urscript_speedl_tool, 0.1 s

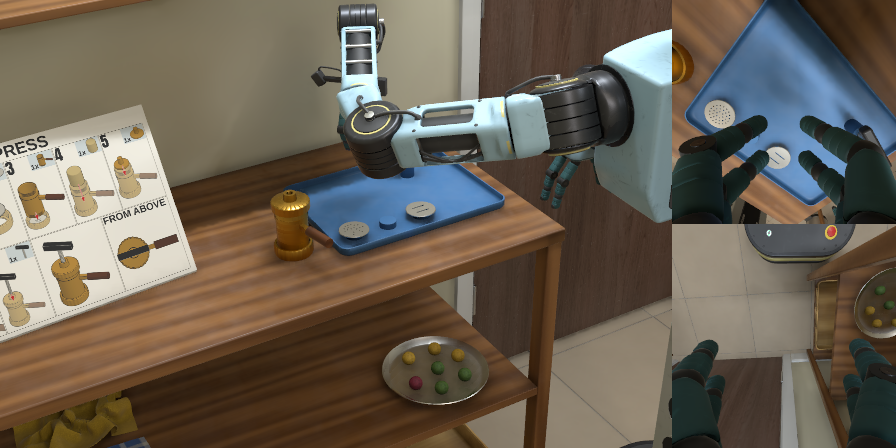R 434 973 1723, 0 100 0, -91 0 -41, 112, tips 19 -66 131, 19 66 131, -19 66 131, -19 -66 131. L 10 806 1653, 0 100 -1, 35 1 94, 27, tips 19 21 131, 19 -22 131, -19 -22 131, -19 22 131. Base. Camera 948, -2 51 86, 100 5 0

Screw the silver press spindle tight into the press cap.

speedl(in_tool([0.000, 0.000, 0.000, 0.00, 0.00, 0.00]), a=5) # right
rq_move(0) # right
set_thumb([0.000, 0.000, 0.000]) # right
set_index([0.000, 0.000, 0.000]) # right
set_middle([0.000, 0.000, 0.000]) # right
set_ring([0.000, 0.000, 0.000]) # right
speedl(in_tool([-0.153, 0.198, 0.037, 0.02, 0.01, -1.41]), a=5) # left
rq_move(253) # left
set_thumb([0.000, 0.000, 0.000]) # left
set_index([0.000, 0.000, 0.000]) # left
set_middle([0.000, 0.000, 0.000]) # left
set_ring([0.000, 0.000, 0.000]) # left
set_base([0.000, 0.000, 0.00])
